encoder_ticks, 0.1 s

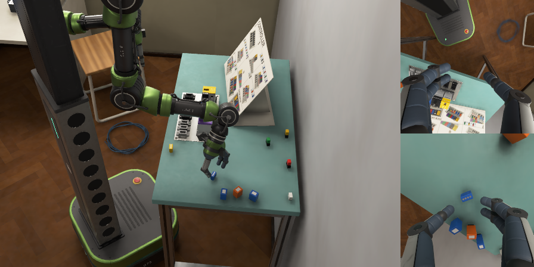R joints 36 -11 93 -32 -105 -51, 257 -425 65, 3 -5 -100, 97 23 2, 48, tips 0 -33 146, 12 32 147, -12 32 147. L joints -39 -31 130 -38 -105 -82, 258 153 200, 2 -7 -100, 40 91 -5, 61, tips 0 39 146, 12 -39 147, -12 -39 147. Torso joints 827. Base. Camera -328 -1217 1303, 37 57 -73, 84 -54 1
2462,1919,3112,1686,851,1470,48,0,-33,146,12,32,147,-12,32,147,1603,1698,3530,1621,859,1118,61,0,39,146,12,-39,147,-12,-39,147,827,0,0,2048

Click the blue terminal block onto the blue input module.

2461,1920,3098,1687,861,1477,41,0,-28,146,12,26,147,-12,27,147,1603,1698,3530,1621,859,1118,61,0,39,145,12,-38,147,-12,-39,147,827,0,0,2048
